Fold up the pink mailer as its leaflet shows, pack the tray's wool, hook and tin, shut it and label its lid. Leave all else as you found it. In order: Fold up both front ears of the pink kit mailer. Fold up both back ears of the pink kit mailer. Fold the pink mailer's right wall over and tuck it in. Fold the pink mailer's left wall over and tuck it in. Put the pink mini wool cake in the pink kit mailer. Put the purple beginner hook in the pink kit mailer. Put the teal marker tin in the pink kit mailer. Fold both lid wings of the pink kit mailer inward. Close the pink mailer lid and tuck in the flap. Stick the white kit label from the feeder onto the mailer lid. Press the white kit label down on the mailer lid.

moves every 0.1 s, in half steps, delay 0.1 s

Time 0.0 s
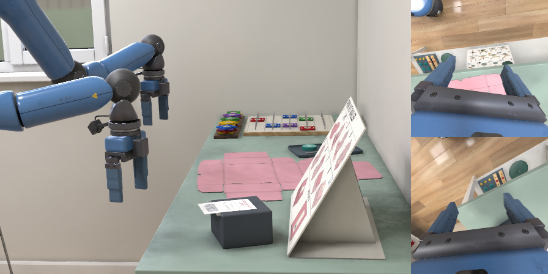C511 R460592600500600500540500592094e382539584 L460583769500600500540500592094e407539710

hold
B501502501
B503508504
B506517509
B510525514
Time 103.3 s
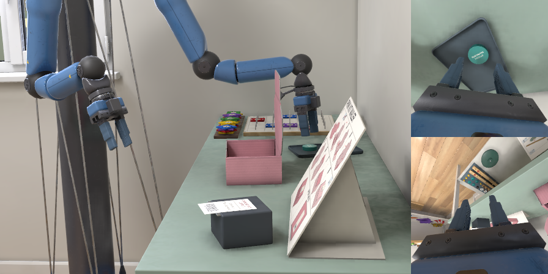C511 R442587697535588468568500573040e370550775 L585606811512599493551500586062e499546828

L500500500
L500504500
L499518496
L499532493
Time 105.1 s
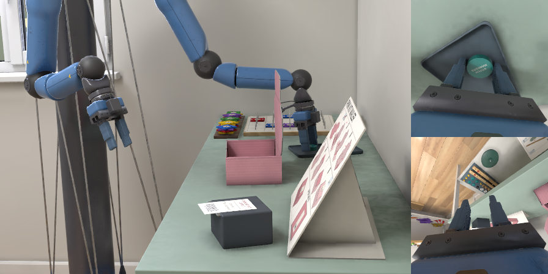C511 R442587697535588468568500573040e370550775 L585618810512599493551500586054e500545827

hold
L500500500500500500496
hold
L500500500500500500496
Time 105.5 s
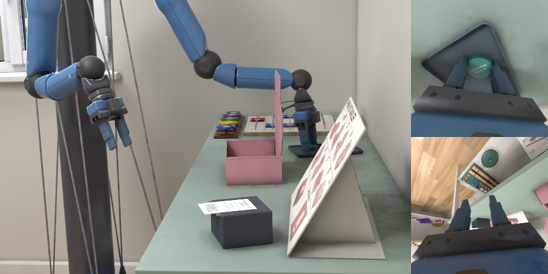C511 R442587697535588468568500573040e370550775 L585618810512599493552500586049e500545827

hold
L500500500500500500496
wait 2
L500476500
L496450499
L476440495500502500500
L452444491
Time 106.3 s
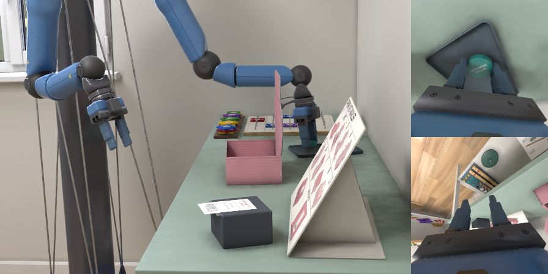C511 R442587697534588468568500573040e370550775 L584611810512599493552500586049e497547828

L421456482500504500500
L397464474500508500500
L387470464500508500500
L389472454499508501500
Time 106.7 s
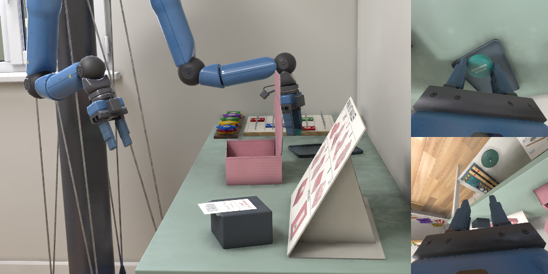C511 R442587697535588468568500573040e370550775 L566602806513599492555499584049e479553829

L393472444500510503500
L402474433500512503500
L415476418499512501500
L429480407499512501500
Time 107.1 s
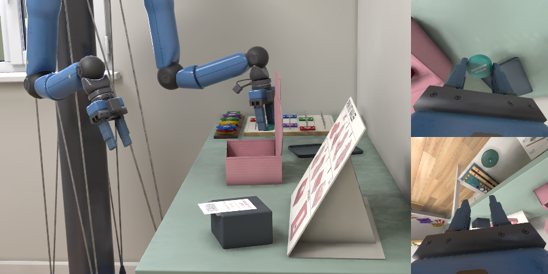C511 R442587697535588468568500573040e370550775 L543596792511599492561499579049e466554831

L452484393499512501500
L475488382499512501500
L502494378499512501500
L523502383499512501500
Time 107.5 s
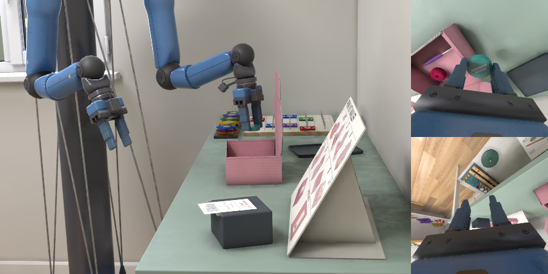C511 R442587697535588468568500573040e370550775 L535592769510599491568500574049e472553824

L531524406499510501500
L528548434
L516568465499502499500
L506578486
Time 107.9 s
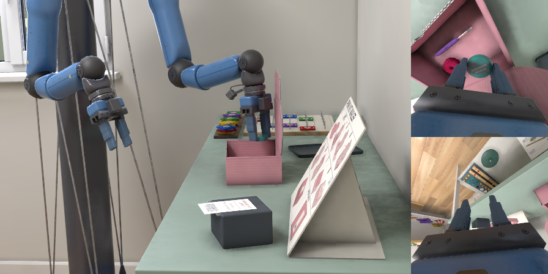C511 R442587697534588468568500573040e370550775 L541600751509599490572500570049e480550814

L500574497
L500560500
L500546500
L499536499500500500514
